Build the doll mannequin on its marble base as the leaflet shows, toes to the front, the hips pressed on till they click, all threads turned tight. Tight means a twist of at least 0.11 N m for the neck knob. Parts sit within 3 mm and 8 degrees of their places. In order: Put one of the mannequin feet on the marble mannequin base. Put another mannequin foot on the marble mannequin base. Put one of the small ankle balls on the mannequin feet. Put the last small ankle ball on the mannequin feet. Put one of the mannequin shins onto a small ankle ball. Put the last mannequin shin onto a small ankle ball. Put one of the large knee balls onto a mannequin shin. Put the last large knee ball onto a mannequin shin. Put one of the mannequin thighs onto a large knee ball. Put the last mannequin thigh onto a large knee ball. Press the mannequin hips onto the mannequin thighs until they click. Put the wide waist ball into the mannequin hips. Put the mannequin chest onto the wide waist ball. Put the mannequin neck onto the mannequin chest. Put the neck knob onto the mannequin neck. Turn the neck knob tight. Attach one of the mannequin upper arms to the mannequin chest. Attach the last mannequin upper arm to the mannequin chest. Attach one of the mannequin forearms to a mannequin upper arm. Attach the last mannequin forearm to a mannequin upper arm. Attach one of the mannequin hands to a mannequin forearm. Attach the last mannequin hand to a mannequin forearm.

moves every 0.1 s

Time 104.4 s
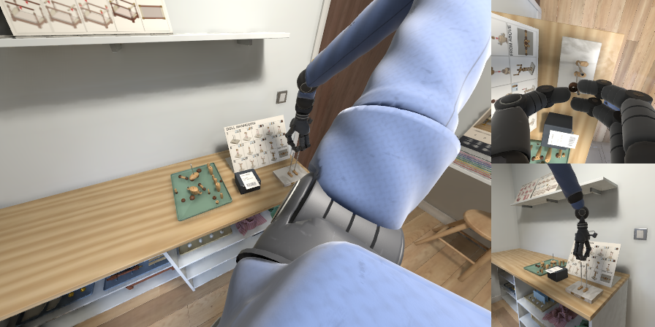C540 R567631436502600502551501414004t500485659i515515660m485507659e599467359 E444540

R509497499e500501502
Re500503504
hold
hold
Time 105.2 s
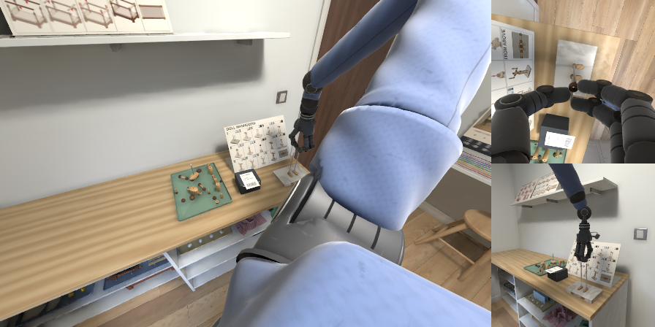C540 R571632435499600500551500414004t500485659i515515660m485507659e601467358 E444540

R503504498
R499504498
R499503498
R500502498
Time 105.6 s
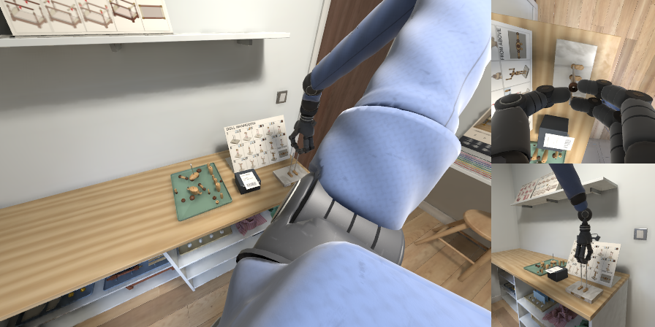C540 R571634435499600499551500414004t500485659i515515660m485507659e601468359 E444540

R500502499
R500501499
R500501499
hold
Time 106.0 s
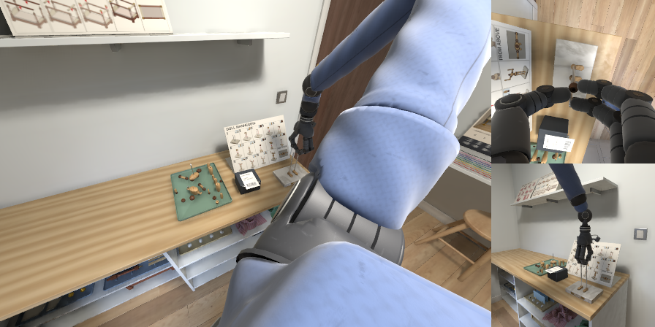C540 R571636435499600499551500414004t500485659i515515660m485507659e601469360 E444540

hold
R500498498
hold
R501499499499500502500i500495498
R501501499494500508500t500504498i500494497m500499499
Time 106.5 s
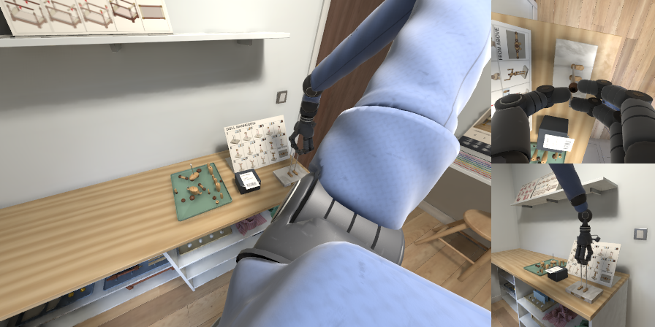C540 R571636435498600499551500414004t500485659i515515660m485507659e602470360 E444540

R502503500489500514500
R502506500490500513500i500494497
R501509500494500508500t500504498m500499500
R501512499496500507500
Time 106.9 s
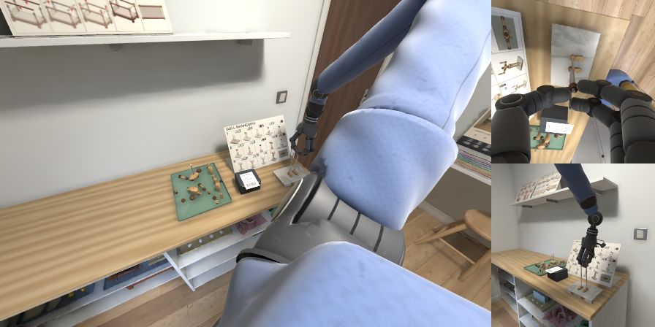C540 R571639435482597485551497414002t500485659i515515660m485506658e607477362 E444540

R501514499495500509500
R502517500493500513500
R502520500491500516500
R502522500490500517500
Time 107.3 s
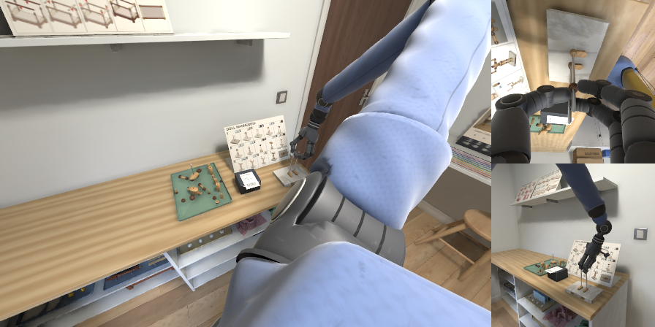C540 R571646435464590475552497415002t500485659i515515660m485506658e613490367 E444540

R503522500490499517500
R502522500491500515500
R501521500493500513500
R501521499495500509500
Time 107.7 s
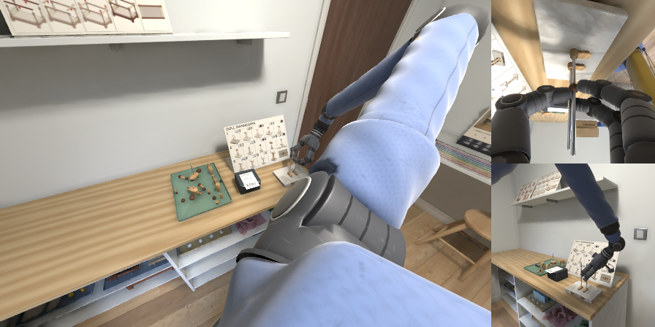C540 R571656435445575463553497415002t500485659i515515660m485506658e618508373 E444540

R501522499497500505500
R500522499
R500521499500500501500
R500518499
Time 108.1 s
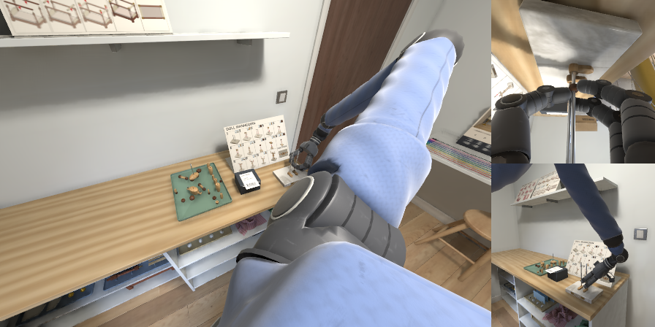C540 R572666435442571461553497415002t500485659i515515660m485506659e619518377 E444540

R500513499t500503499i500495498
R500506499t500501500i500498500
R500501499t500499500i500501500m500501500
Rt500498500i500502500m500502500
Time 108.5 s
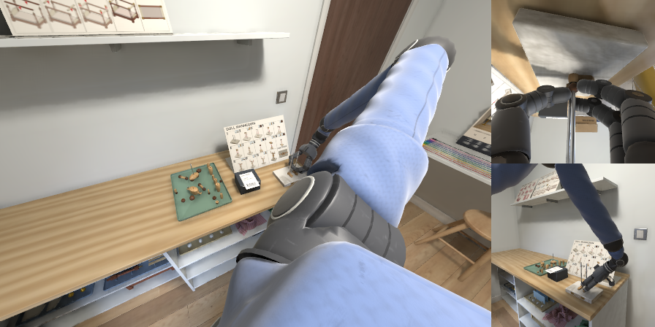C540 R571670435442571461553498415003t500485659i515515660m485506659e618520379 E444540

Rt500496500i500504500m500504500
Rt500495500i500506501m500505500
Rt500495500i500507501m500511501
Rt500497499i500507501
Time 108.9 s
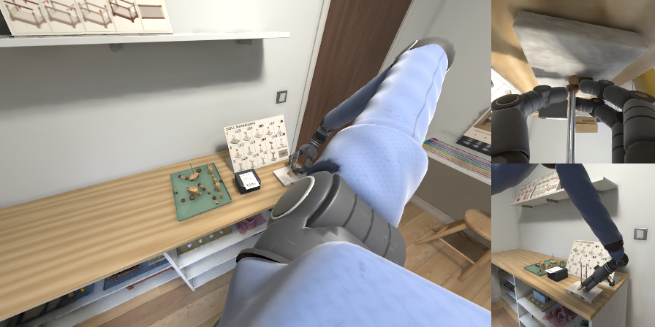C540 R572670435442571461553497415013t500480659i515519660m485512659e618520378 E444540

Rt500499499i500506501
Ri500503500
Ri500499500
Ri500496500m500501500
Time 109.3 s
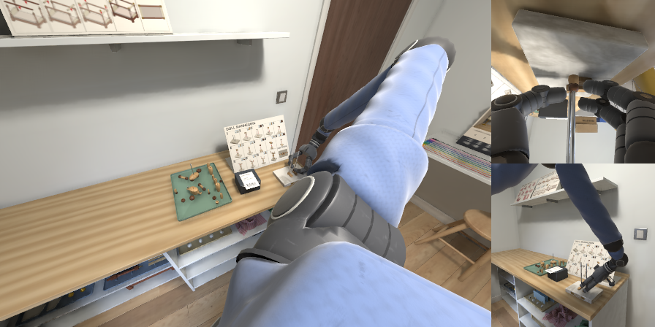C540 R571670435442571461553498415020t500479658i515523660m485519660e618520378 E444540

hold
hold
hold
R500487499
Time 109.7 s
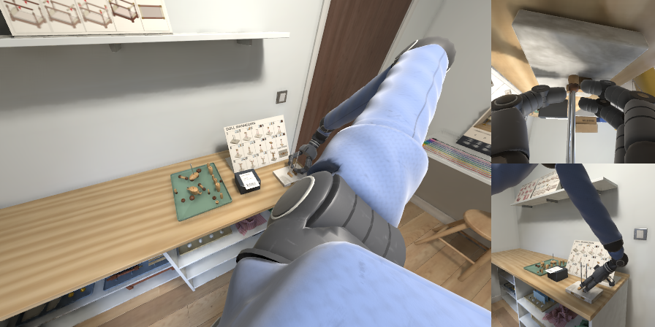C540 R571670435442571461553498415019t500479658i515520660m485520660e618520378 E444540

R500473499
R500457498
R500445498
R500439498
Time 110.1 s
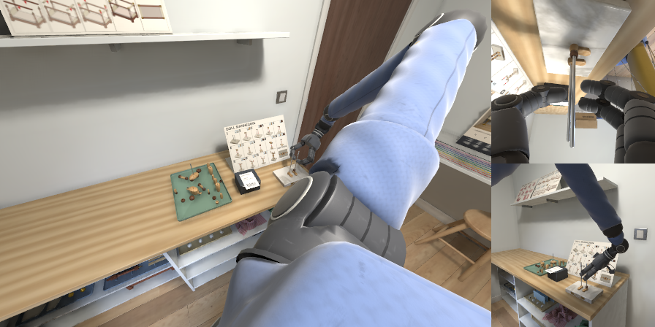C540 R571650435442572462553498415018t500479658i515520660m485520660e619508372 E444540

R500437499
R498437499e499473484
R492442499499501501500e500476483
R471460497499509498500e505482481
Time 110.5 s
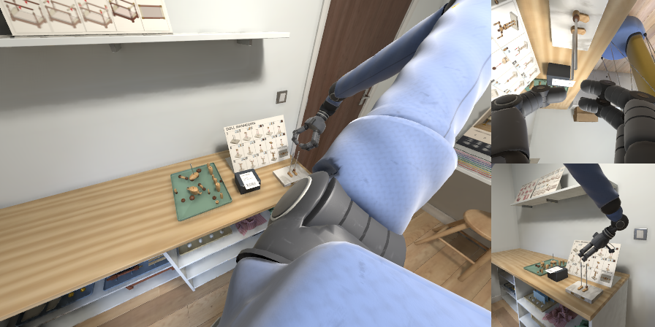C540 R569624435441572463551497414018t500479658i515520660m485520660e619492362 E444540

R451481495499518495500t500496500i500504500m500505500e515494478
R444497494498525493500t500487501i500513500m500513500e522507479
R446506494497530492500t500483506i500520510m500521510e525516482
R447510494496534491500t500480515i500521516m500521517
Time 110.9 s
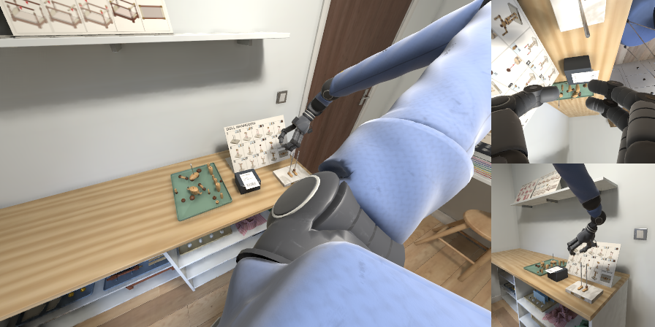C540 R545625433440579484513489401048t500465663i515536667m485536666e627491352 E444540

R446512494495536491500t500473516i500526515m500526515
R446513494493538491500t500472511i500526508m500526508
R449513494491539492500t500480504
R452512495491538493500
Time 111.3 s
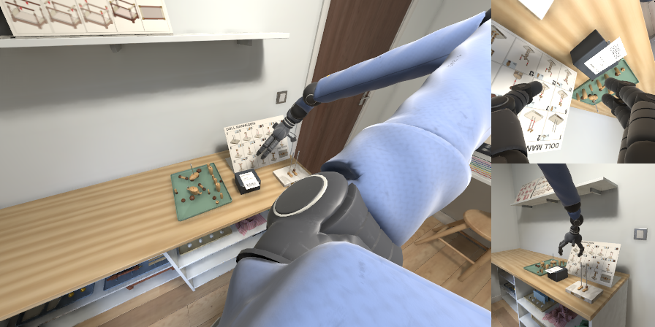C540 R522631431449586506455479413107t500434677i515564678m485564678e632499353 E444540

R453512496490536495500
R454512496489535497500
R456512495489536499500
R455511495489536500500
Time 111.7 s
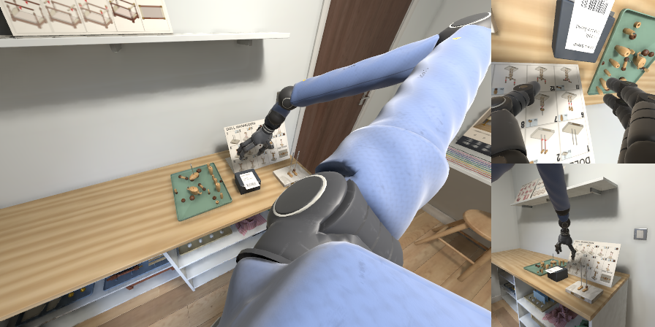C540 R503637430459590516416470454110t500433677i515565678m485566678e626510366 E444540

R455510495489535502500
R453512495489536504500
R451514495489537506500
R449515494490536507500
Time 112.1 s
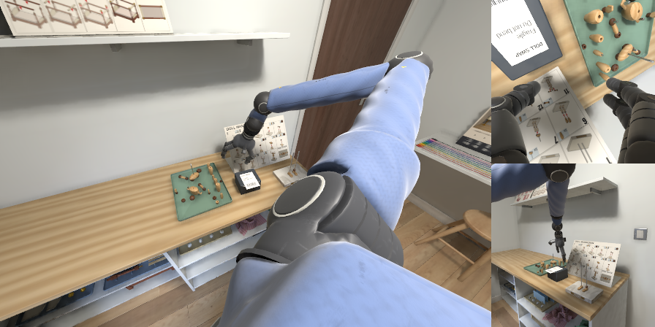C540 R482643429464591521409461511110t500433677i515565678m485566678e616529384 E444540

R449515494492534508500
R450517495494532508500
R452522495496528507500
R454525494498524507500
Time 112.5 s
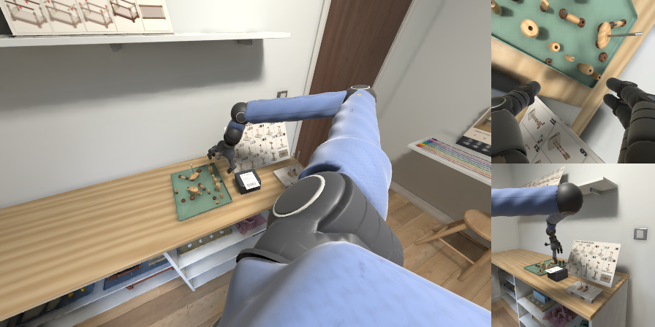C540 R461652427465589529429455553110t500433677i515565678m485566678e600555398 E444540

R467524495499515505500
R483521497500506502500
R494511498501502500500
R499502497
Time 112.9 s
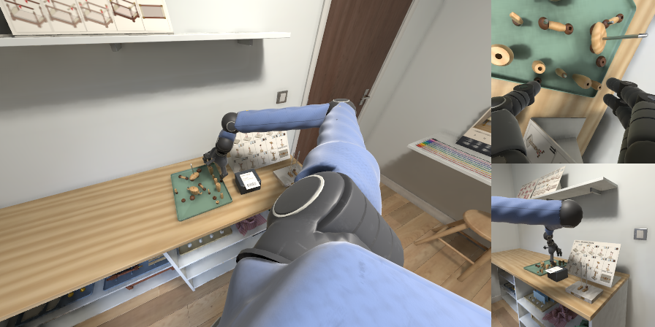C540 R454660426466588532436453561110t500433677i515565678m485566678e591568403 E444540

hold
R500499499
hold
R498502499
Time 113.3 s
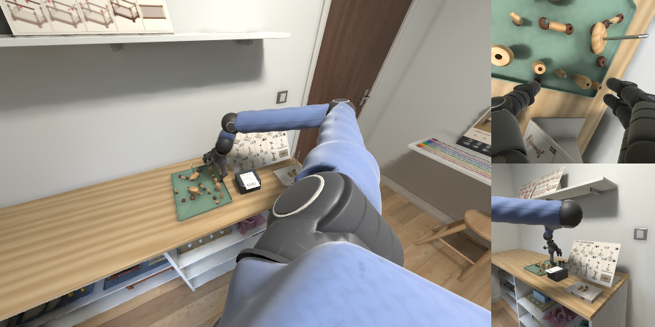C540 R454660427466588532436453560110t500433677i515565678m485566678e590568403 E444540

R497506499
R498508499
R500507499
R501505499
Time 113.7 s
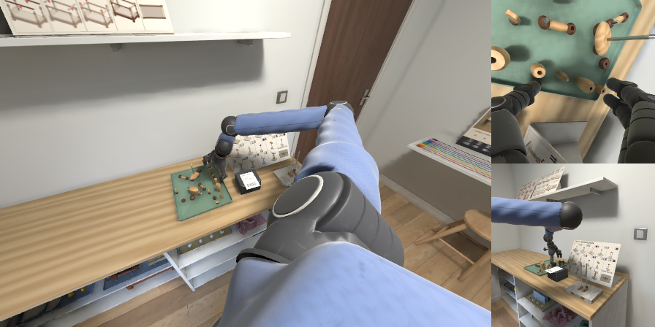C540 R453664427466588532436453560110t500433677i515565678m485566678e589570403 E444540

R501503499
hold
R500499498
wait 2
R500498499
hold
R500499499
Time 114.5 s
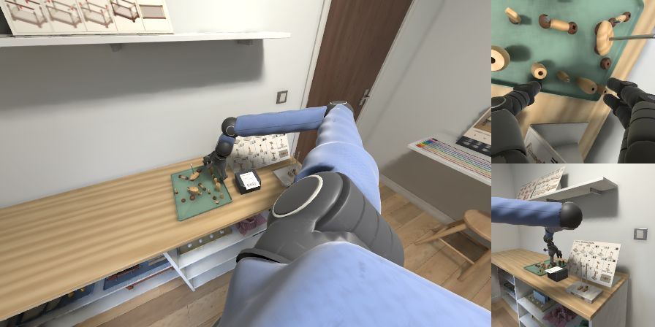C540 R453665427466588532436453560110t500433677i515565678m485566678e589570403 E444540

hold
R500500499
hold
R500499498
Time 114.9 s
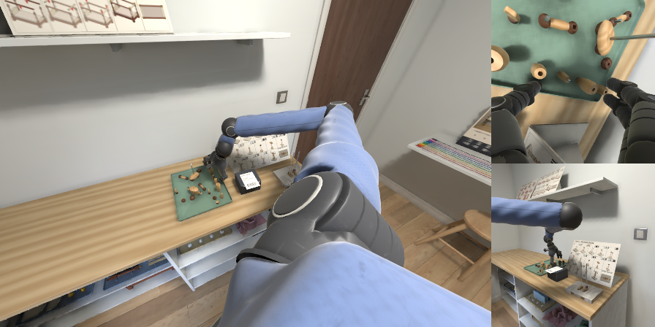C540 R453666427466588532436453560110t500433677i515565678m485566678e589570403 E444540

R500499498
hold
R500499499
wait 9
R499498499
R498498500
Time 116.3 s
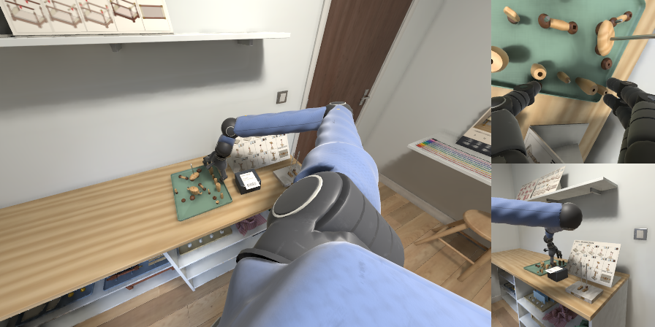C540 R453666427466588532436453560110t500433677i515565678m485566678e589571404 E444540

R498498501
R498498501
R497498500500498501500
R496498498500493501500
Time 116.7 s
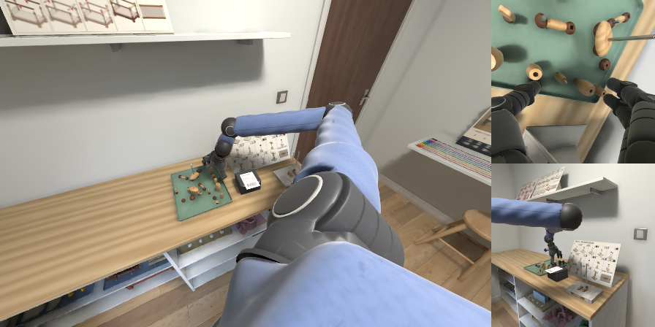C540 R451666428465588531434453559110t500433677i515565678m485566678e589571404 E444540

R496498496500487500500t500500499
R496498495500485500500
R496498495500484500500
R496498494500484500500t500500501
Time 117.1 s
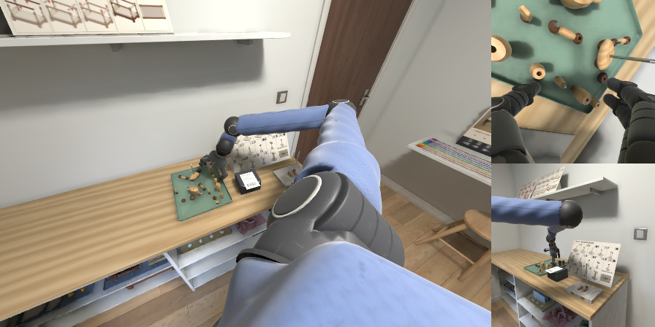C540 R449666426459588522422453542110t500433676i515565678m485566678e591568403 E444540

R496498494500484501500t500500501
R497499494500484501500
R498498494500485500500
R498498496500491500500
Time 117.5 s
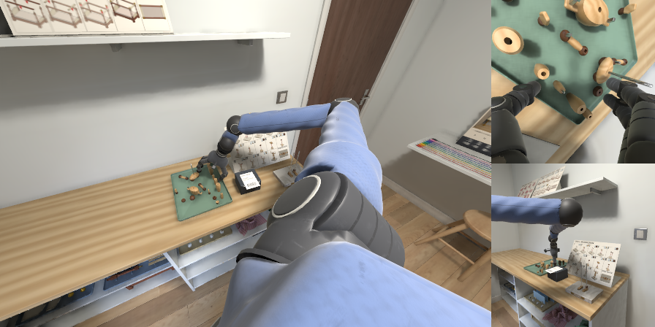C540 R448666423455588513415453523110t500433677i515565678m485566678e592567402 E444540

hold
hold
hold
R501498498500498500500
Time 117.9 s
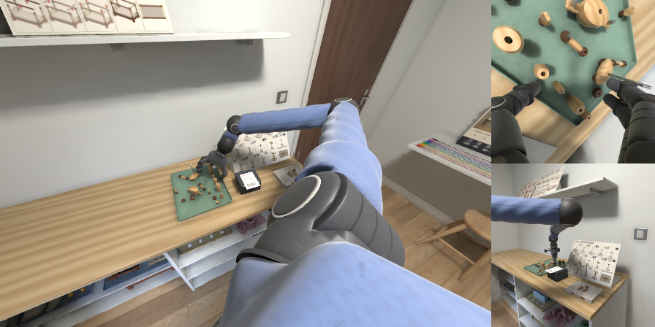C540 R448666423454588512415453522110t500433677i515565678m485566678e592567402 E444540

R501498498500496500500
R501498498500495500500
R500498498500494500500
R498498498500494501500
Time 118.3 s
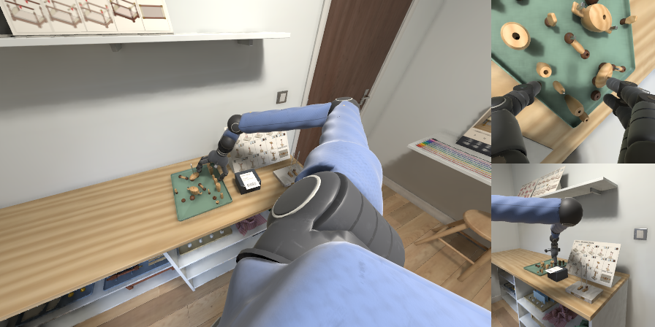C540 R448666423453588508413453515109t500433677i515565678m485566678e593566402 E444540

R497498498500494502500
R498498496500491503500
R499497494500487503500
R500497493500485503500
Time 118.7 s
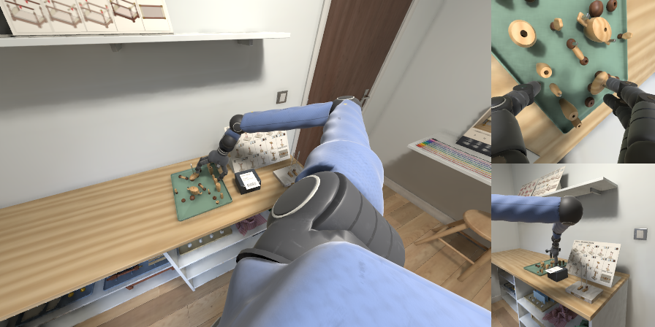C540 R447665421450586500414450501110t500433677i515565678m485566678e594565402 E444540

R500497493500484504500
R501497494499484505500
R502497494499484505500
R501497494499484505500
